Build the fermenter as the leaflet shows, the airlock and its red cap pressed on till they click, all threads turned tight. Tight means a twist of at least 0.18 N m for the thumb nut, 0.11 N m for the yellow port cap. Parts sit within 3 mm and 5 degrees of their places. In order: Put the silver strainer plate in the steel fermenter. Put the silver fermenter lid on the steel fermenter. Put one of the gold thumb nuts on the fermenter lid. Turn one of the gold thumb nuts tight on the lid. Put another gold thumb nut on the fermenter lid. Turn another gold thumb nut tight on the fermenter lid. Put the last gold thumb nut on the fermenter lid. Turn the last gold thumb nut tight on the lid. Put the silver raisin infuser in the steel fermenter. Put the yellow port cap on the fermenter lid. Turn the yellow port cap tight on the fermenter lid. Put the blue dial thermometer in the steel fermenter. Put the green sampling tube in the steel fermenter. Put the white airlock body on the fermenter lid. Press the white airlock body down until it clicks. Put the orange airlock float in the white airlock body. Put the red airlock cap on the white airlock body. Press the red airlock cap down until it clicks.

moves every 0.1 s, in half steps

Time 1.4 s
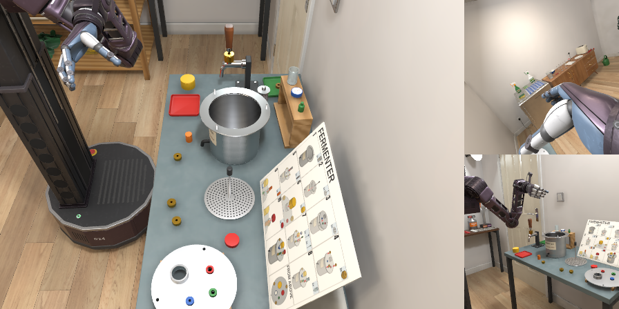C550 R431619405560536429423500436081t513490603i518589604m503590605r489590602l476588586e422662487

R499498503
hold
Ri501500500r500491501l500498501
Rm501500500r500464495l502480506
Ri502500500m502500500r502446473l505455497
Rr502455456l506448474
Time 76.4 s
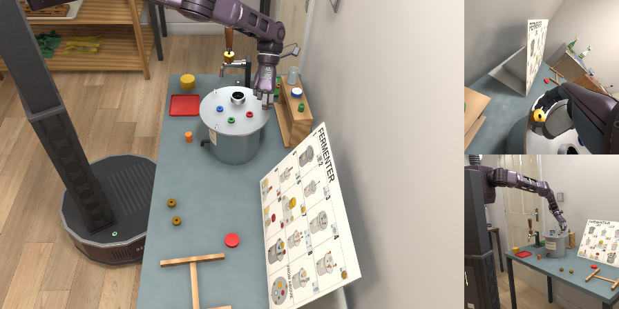C550 R527694466500600500484500401018t513523604i520553605m505555605r491536547l482535543e479613466

hold
hold
hold
R495498503500492500500t500510498i499495499m500494498
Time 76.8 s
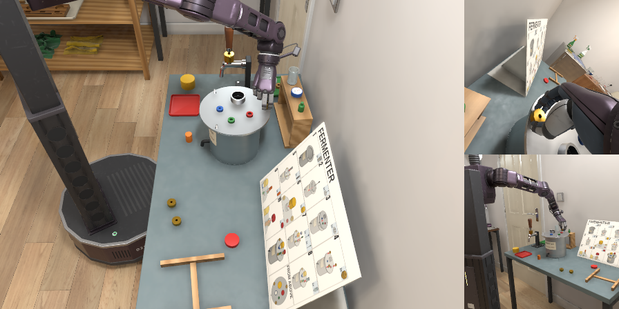C550 R527694466500600500483500401018t513523604i520553605m505555605r491536547l482535543e479613466

R494498501500482500500t500502500i500499500m500499500
R496498500500450500500t500498500i500502500m500502500
R496498500501414502500t499496500i500503500m500504500e501460442
R496498500501394502500t499493500i500508500m500507500r500499501l500500501
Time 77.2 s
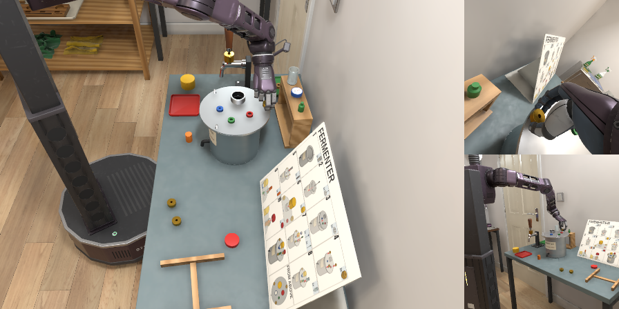C550 R527694466500600500523500403025t513520605i520556605m505558605r491536547l482535543e479608460

R496500500501390502500t499493500i500508500m500506500r500498503e484476417
R496500502503392501500t500497500r500499505l500498504e470492406
R499498503502390499500i499502500r500499504l500499503
R499498503502390499500l501498505e464496417
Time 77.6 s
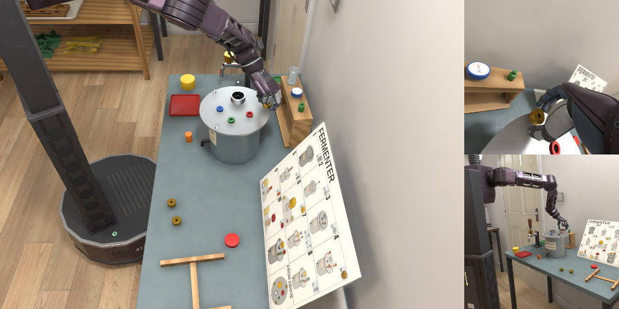C550 R527694466500600500583500444035t513515605i520563606m505563605r491534551l481534546e474605444

R497500504502390499500r500500502
R498498501502390499500l501499503e459500429
R498496501502394499500r500500502e464504444
R499498498499410498500r500500502l500500501
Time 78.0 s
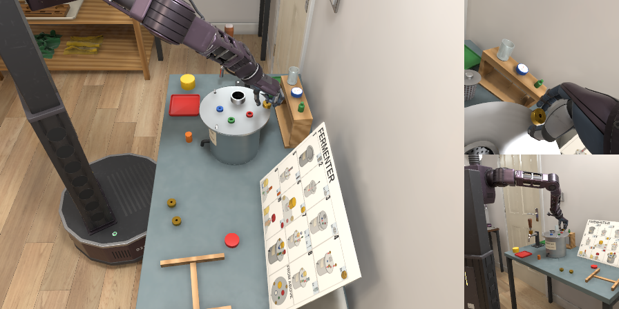C550 R526694467499600500599501513034t513516605i520563606m505563605r491534554l482533549e467604430

R500498500502430499500e491496486
R499500503500442500500r500500502
R501498502502450499500r500500501
R501496502501468497500
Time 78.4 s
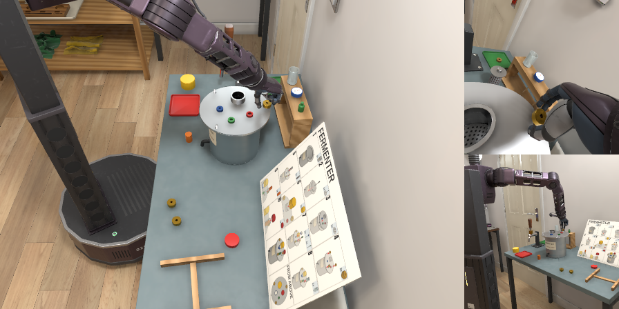C550 R526694467499600500588501547034t513516605i520563606m505563605r491534555l482533550e468602430

hold
hold
R497500499
hold
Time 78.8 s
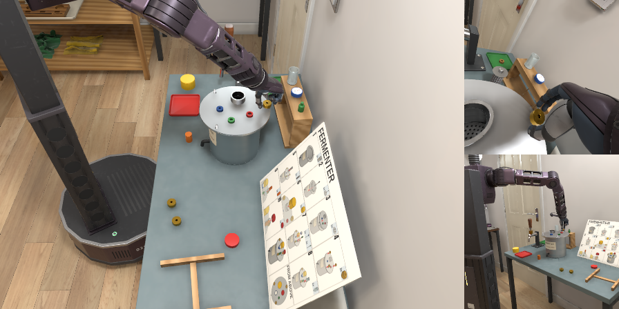C550 R527694466500600500586500552034t513516605i520563606m505563605r491534555l482533550e468601431

Rt500505500i500494500m500495500
hold
R498498501498502501500t500505500i500494500m500495500
Rt500505500i500494500m500495500
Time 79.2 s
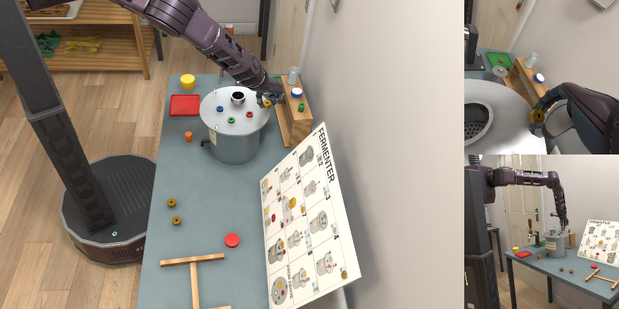C550 R527694466500600500586500551025t513520605i520557606m505558605r491534555l482533550e469600432

R497498504500504500500t500504500i500494500m500495500
R496500502500504500500t500499500i500498500m500495500
R496500502500506500500t500502499i500497499m500499499
R496500502500506500500t501509498i499495498m500496498r500500499
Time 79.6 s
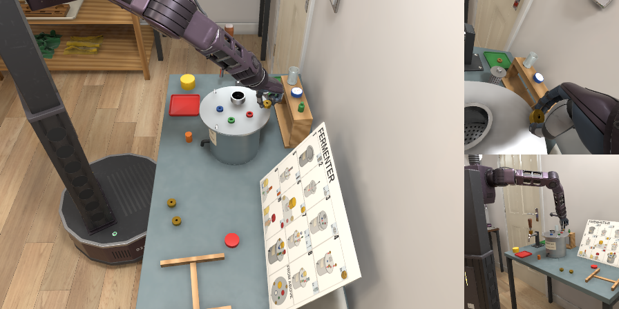C550 R527694466500600500588500548022t512520605i520554606m505555605r491534555l482533550e468601431

R496500502500510500500t502517495i499492497m500494497r500500497l501500498
R496500502500518500500t502520494i499490497m500491497
R496500500500532500500
R497500499500560500500t503518495r500500498l501500498
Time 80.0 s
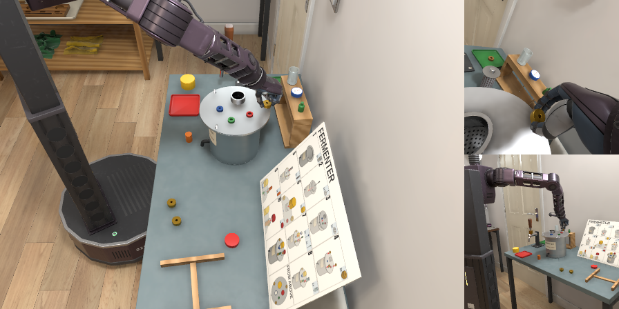C550 R527694466500600500594500534019t511523604i521553605m506555605r492534553l483533548e466604429

R498498501500586500500m499490496r500500498
R498498501500600500500t504517495r500500498l500500498
R498498501500602500500
R498498501499604498500r500500498l500500498e530516552
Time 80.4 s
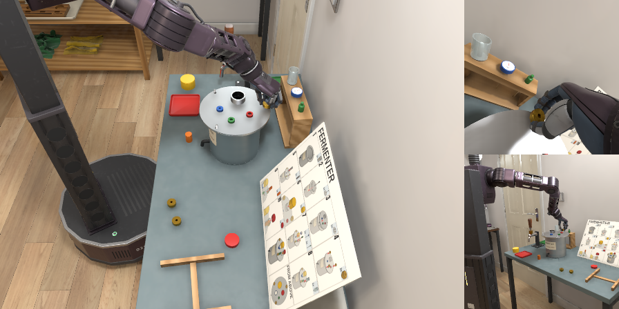C550 R527694466499600501595501468019t513523604i521553605m505555605r492533551l482533546e467609431

R498498501497602499500
R498498501498604501500
R496498502500602500500m500491497r500501498l500501499e531518572
R496500500500602500500e534504584
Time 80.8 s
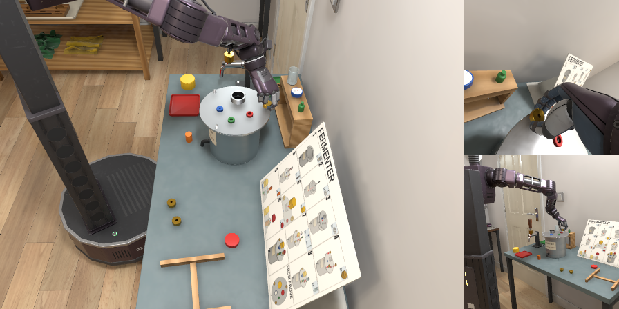C550 R527694466500600501552501415019t513523604i521553605m505555605r492534549l482533544e473613444

R496498500498602501500t502515496i498491497m500493497l500501499e531496592
R496498500498604501500t502517495m500492497r500501499l500501499e530498603
R496498502498594501500i497490497e520502599
R498496501500558500500t501518494r500501499l500501499
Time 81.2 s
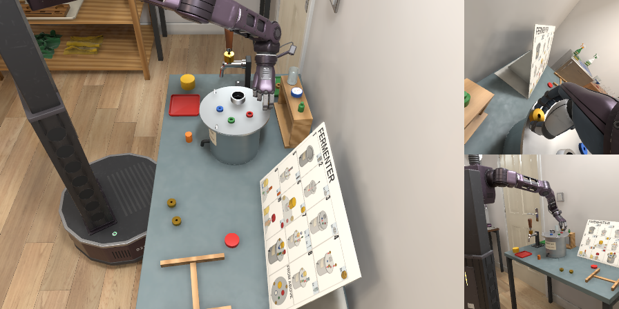C550 R527694466500600500489500401019t514523604i520553605m505554605r492535548l482534543e478612462

R498496501502524499500r500501499
hold
hold
R496498502
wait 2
R496496500
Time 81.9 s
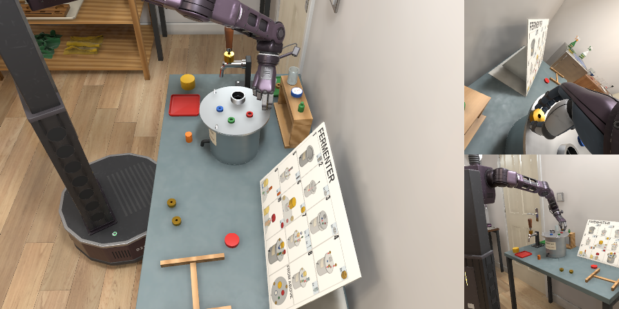C550 R527694466500600501484501401019t513523604i520554606m505555605r492536547l482535543e479613465

hold
hold
R496496502500496500500t501513497i499493498m500494498
R498498501500486500500t500504499i500498499m500498499
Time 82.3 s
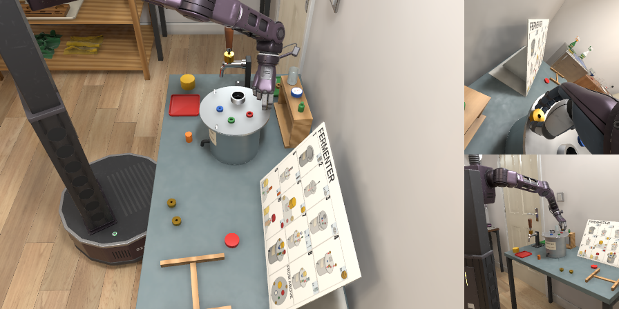C550 R527694466500600501485501401019t514522604i520554606m505555605r492536547l482535543e479612465

R497498499499452498500t500499500i500501500m500501500
R497498499499418498500t500497500i500503500m500504500
R497498499500396500500t499495500i500507500m500506500
R496498500501392502500t498493500i500509500m500507500r500498502l500499501
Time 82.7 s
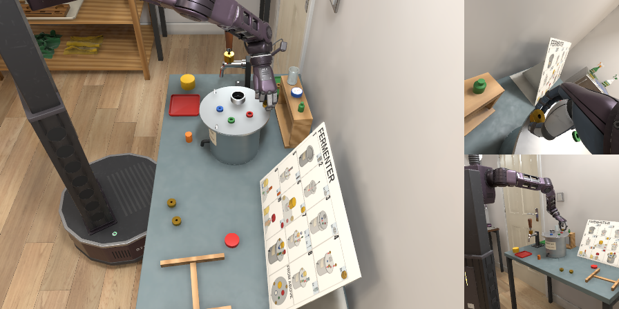C550 R527694466500600500532500405026t514519605i520557606m506558605r492536547l482535543e478607456

R496498502501392502500t498494500i500506500r500499505l500498504e474486415
R497498504500390500500t499498500r500499504l500499503e465498410
R498498501501390497500t500501500r500500503l501499505
R498498501502392499500t500502500r500501503e461498424
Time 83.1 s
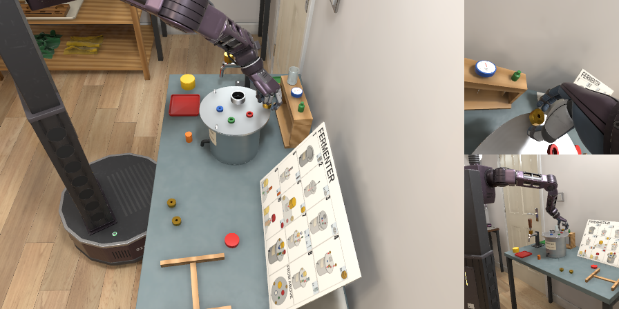C550 R527694466500600500588500452035t513515605i520563606m505563605r492534551l482533546e473604440

R496500502500392500500l501500503
R498498501500396500500r500500503e465502446
R500498500502412499500l500500501
R499498498502430499500
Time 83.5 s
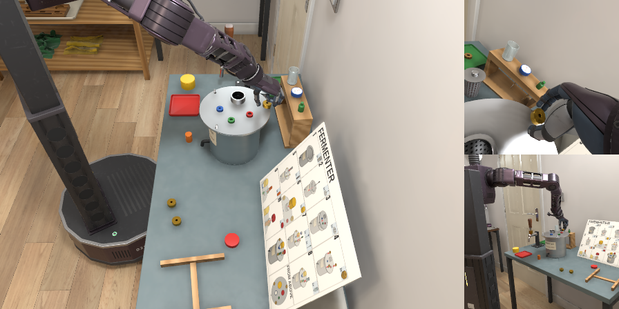C550 R526694466499600500598501519034t513516605i520563606m505563605r492534554l482533549e466604429

R498500501502440499500r500499501e504486503
R499500503500448500500l500500501
R503496501500468500500
hold
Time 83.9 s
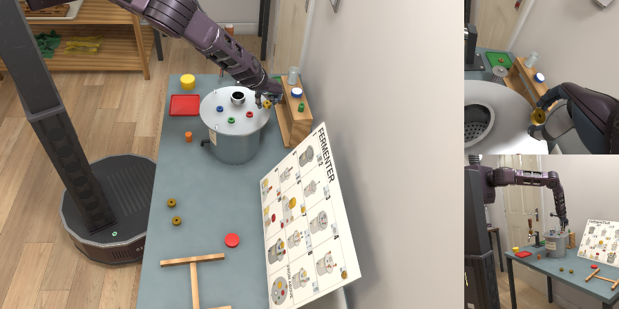C550 R527694466499600500586501551034t513516605i520563606m505563605r492534555l482533550e469600432

hold
hold
Rt500501500i500498500m500499500
R496500502499502498500t500505500i500494500m500495500
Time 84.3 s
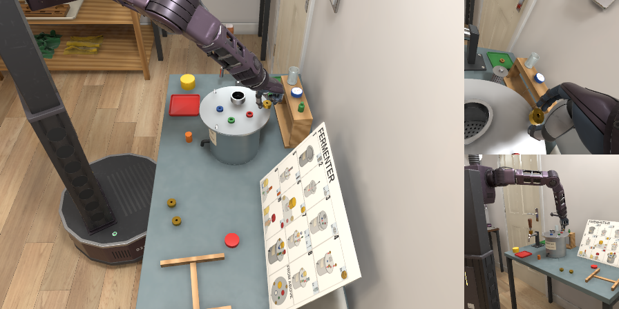C550 R527694466499600500586501552034t513516605i520562606m505563605r492534555l482533550e469599433

hold
Rt500505500i500494500m500495500
R498500501502504499500t500504500i500494500m500495500
Rt500504500i500494500m500495500
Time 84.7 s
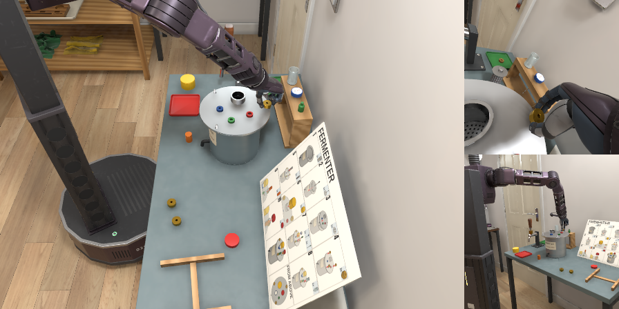C550 R527694466500600500586500551024t513521605i520557606m505557605r492534555l482533550e468601431

R498500501500506500500t499500500i500499500m500495500
R496500502498506501500t500504499i500496499m500498499
R496500502500510500500t501512497i499493498m500496498r500501498l500500498
R496500500500518500500t502519494i498490496m499493496r500500497
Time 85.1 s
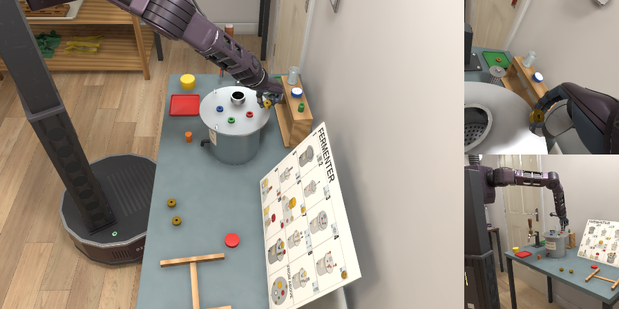C550 R527694466500600500589500546021t512521605i520554606m506555605r492534555l482533550e467602430

R496500500500530500500t502516495i498491497l501500498
R496500502498556501500t502512497i499492498m500495498r500500498l501500498
R498498501500582500500i499492498r500500498
R500498500499600498500t503512497i499491497m500494498r500500498l500500498
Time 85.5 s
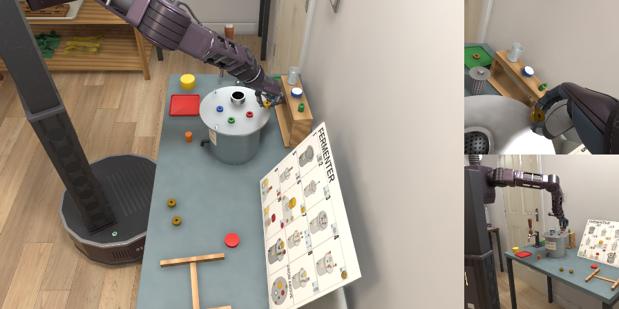C550 R527694466499600500598501521019t512523604i520555606m505555605r492534552l483533548e465607428

R498498501499604498500t503514496i498490497r500500498l500500498
R498498501499602498500t504516495m499493497r499500498
R498498501500602500500t504517495i498489497r499500498l500500498
R498498501500602500500m500494498r500500498
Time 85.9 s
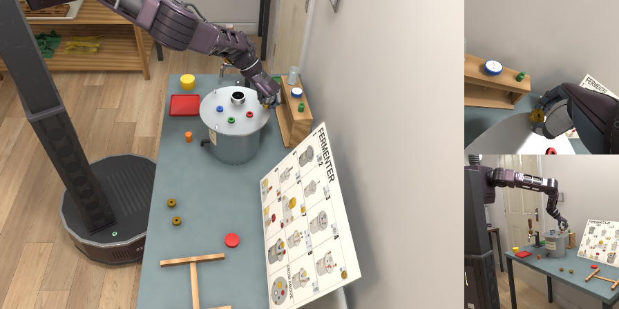C550 R527694466500600501584500446019t512523604i520554606m505554604r492534550l482533545e469612436

R496498502498604501500r500501498l500501498e532516575
R496500500498604501500e538500588
R498498501498602501500e538492597
R497498499498602501500t503512497i498492497m500497499r500501499l500501499e532494602
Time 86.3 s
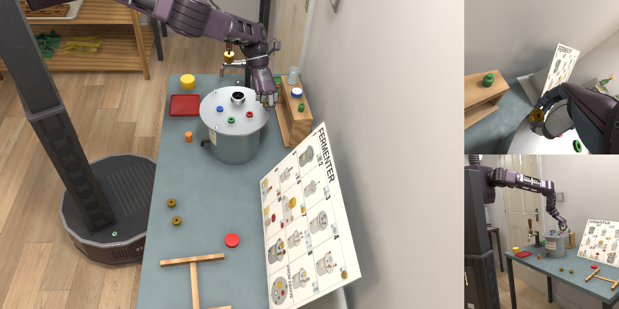C550 R527694466500600500530501405018t513523604i521554606m505553605r492534548l482534543e476613452

R497498499498596501500e522498605
R498496501499564498500t503514496i498491497r500501499
Rt503517495m500496498r500501500
Rt504514496m500496498
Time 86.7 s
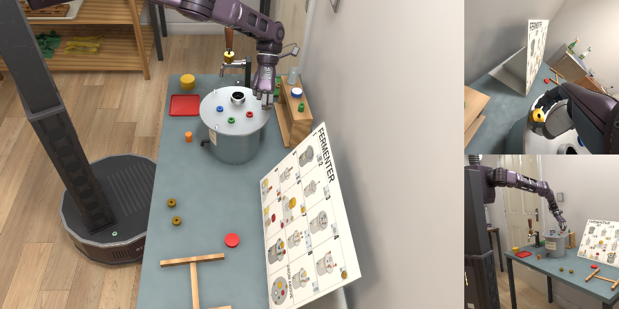C550 R527694466500600500484500401019t512523604i520554605m505554605r492535547l482535543e479613466

R497498499500500500500t504512497i498492498m500497499
Rt504513496i498491497m500497499
Rt504515496m500496499
Rt504514497m500497499
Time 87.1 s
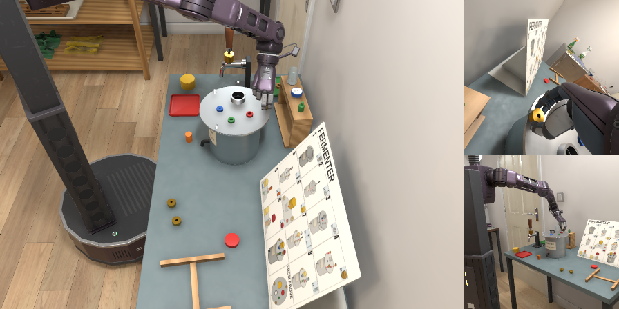C550 R527694466500600500484500401019t512522604i520554605m505554605r492536547l482535543e479613466

Rt504513497i499492498
Rt503510497i499494498m500498499
R498498501500496500500t501503499i500498500m500499500
R498498501500486500500t500499500i500501500m500501500
R500498500500452500500t500497500i500503500m500503500
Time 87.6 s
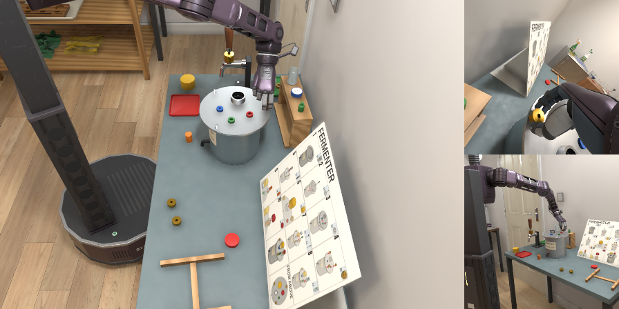C550 R527694466500600500491500400022t512521604i521556606m505555605r492536547l482535543e479612465

R500498500500418500500t500495500i500505500m500505500e499456443
R497500499500396500500t500494500i499507500m500508500r500500501l500500502
R494500501501392502500t500496500m500506500r500498505l500499503e485474418
R495498503501390502500t500498500r500499504l501498505e473490408
